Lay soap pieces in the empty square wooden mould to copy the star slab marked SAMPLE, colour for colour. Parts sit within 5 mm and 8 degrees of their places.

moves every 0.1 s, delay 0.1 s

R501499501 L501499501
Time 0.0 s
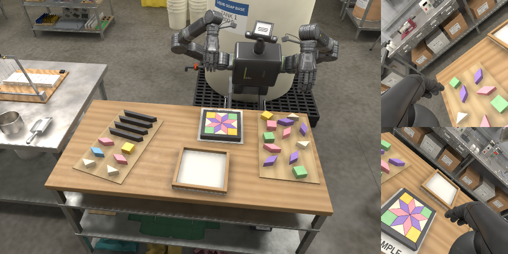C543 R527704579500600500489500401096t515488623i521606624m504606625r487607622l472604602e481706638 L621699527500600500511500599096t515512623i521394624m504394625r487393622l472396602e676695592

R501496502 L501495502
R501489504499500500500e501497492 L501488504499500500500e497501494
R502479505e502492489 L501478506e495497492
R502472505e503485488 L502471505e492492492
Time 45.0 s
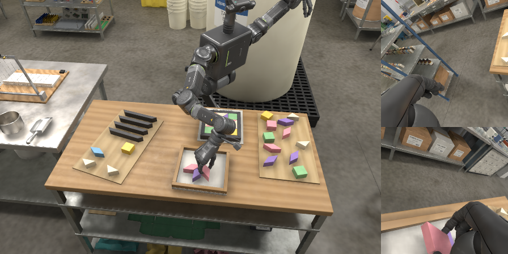C543 R513760450500600500419500441017t514524624i515569625m507545562r490543556l478541551e494731531 L645669653500600500433500574096t515512623i521394624m504394625r487393622l472396602e657675720

R501509502
R500511503499501499500
R500508504
R499505506
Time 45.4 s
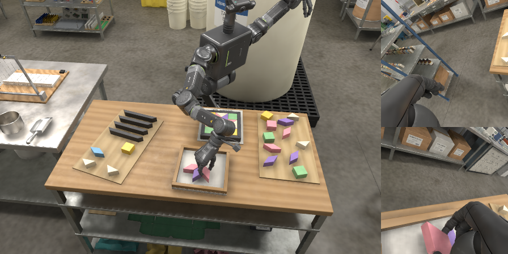C543 R513764451501600499419500442017t514524624i515569625m507545562r490543556l478541551e493733532 L645669653500600500433500574096t515512623i521394624m504394625r487393622l472396602e657675720

R499503508
R498501508
R498501506t501510498i502491498
Rt500503500i500497500
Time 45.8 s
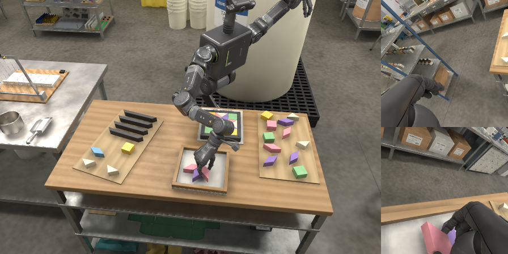C543 R513765453501600499419500442017t514524624i515569625m507545562r490543556l478541551e491734533 L645669653500600500433500574096t515512623i521394624m504394625r487393622l472396602e657675720

Rt500499500i500501500
Rt500499500i500501500
Rt500498500i500502500
Rt500498500i500502500
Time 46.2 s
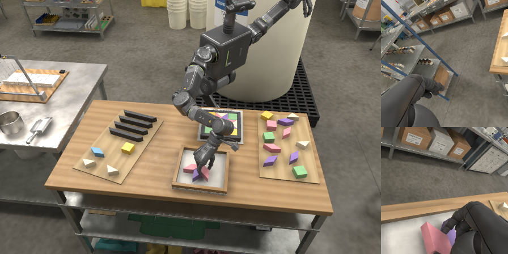C543 R512765453501600499419501442020t514523624i515571625m507545562r490543556l478541551e490734533 L645669653500600500433500574096t515512623i521394624m504394625r487393622l472396602e657675720

Rt500495500i500505500m500499504r500499502l500499502
Rm500499506r500498506l500498505
Rt501497500i500503500m500500506r500499504l500499504
Rm500500506r500497504
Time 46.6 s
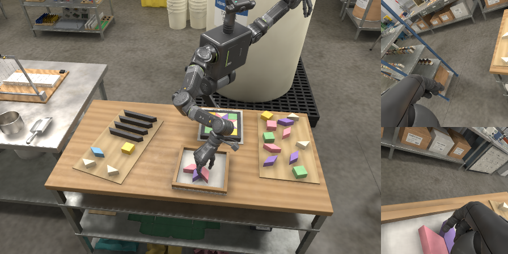C543 R512765453501600499419501442026t514518624i515575625m507544567r490541560l478540554e490734533 L645669653500600500433500574096t515512623i521394624m504394625r487393622l472396602e657675720

Ri500501500m500500505r500498504l501500502
Rm500499504
Rl500500502
Rr500501502l500500502
Rm500500501
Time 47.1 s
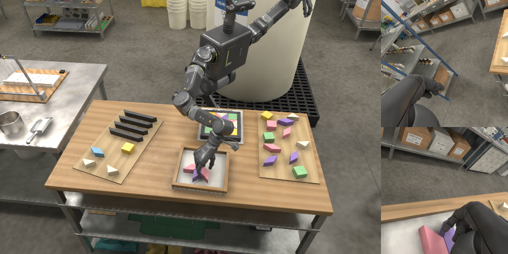C543 R512765453501600499419501442027t515518624i515576625m507543574r490540565l478540558e490734533 L645669653500600500433500574096t515512623i521394624m504394625r487393622l472396602e657675720

hold
R503492504l500500501
R509479508500499500500
R520473517500496500500
R534480528500491500500l501499501
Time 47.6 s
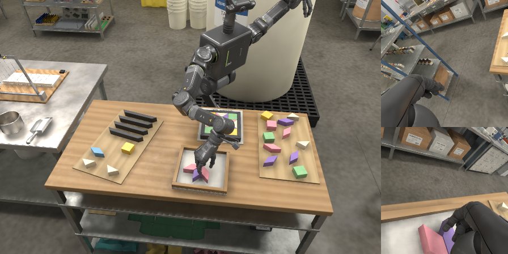C543 R514762454501600499419501441027t515518624i515576625m507543574r490540566l478540559e490733533 L645669653500600500433500574096t515512623i521394624m504394625r487393622l472396602e657675720

R546490537500487500500t500499500
R550496540500485500500
R550499540501484500500e506506500
R550500540501484500500e507503499
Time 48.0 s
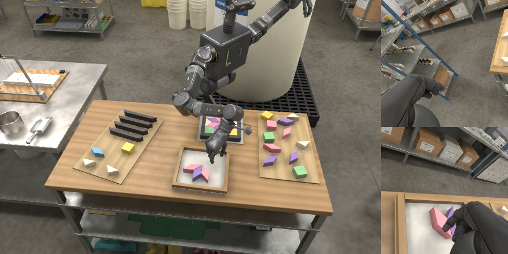C543 R529757466501600499428500430028t515517624i515576625m507543574r490540566l479539560e490735534 L645669653500600500433500574096t515512623i521394624m504394625r487393622l472396602e657675720

R551500541501484500500e508496497
R551499541501484500500e510491495
R551499541501484500500e513488494
R551500541501483500500e518489494
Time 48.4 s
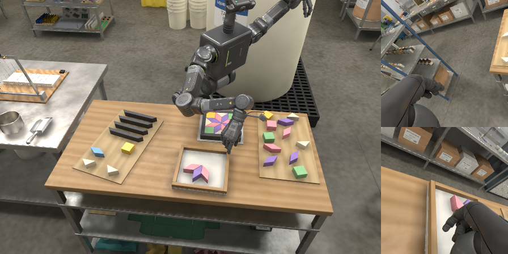C543 R547757481501600499444500417028t515517624i515576625m507543574r490540566l479539560e493734533 L645669653500600500433500574096t515512623i521394624m504394625r487393622l472396602e657675720

R550499540500484500500e522491494
R550499539500484500500e526493495
R550499540501484500500e530494495
R550499540501483500500e532494496
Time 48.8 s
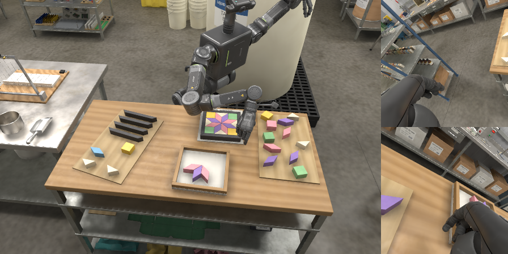C543 R567757496501600499463499407028t515517624i515576625m507543574r490540566l479539560e501731530 L645669653500600500433500574096t515512623i521394624m504394625r487393622l472396602e657675720

R550500540501483500500e533488496
R550499540500484500500e534480497
R549499540500484500500e535473498
R549499540500484500500e536470500
